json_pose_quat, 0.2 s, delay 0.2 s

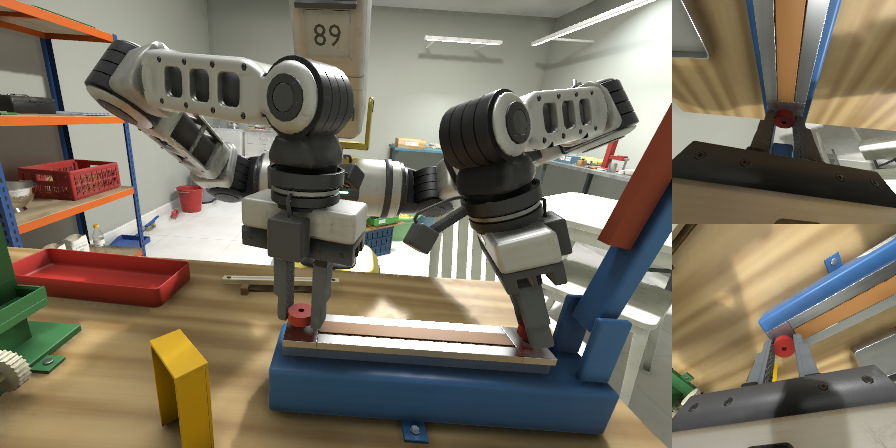R 449 -9 99, -1 0 -100, 29 96 0, 27. L 449 234 102, 8 41 -91, -98 18 0, 27. Base. Camera 742 23 295, -95 -1 -32, -3 100 7
{"right": {"position": [0.449, -0.009, 0.099], "rotation": [0.005, -0.145, -0.989, -0.001], "gripper": 0.027}, "left": {"position": [0.449, 0.234, 0.102], "rotation": [0.165, -0.625, 0.750, 0.138], "gripper": 0.027}, "base": [0.000, 0.000, 0.000]}

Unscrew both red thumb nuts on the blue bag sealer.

{"right": {"position": [0.452, -0.009, 0.099], "rotation": [0.001, 0.237, -0.971, -0.004], "gripper": 0.000}, "left": {"position": [0.451, 0.234, 0.102], "rotation": [0.102, -0.859, 0.465, 0.190], "gripper": 0.000}}
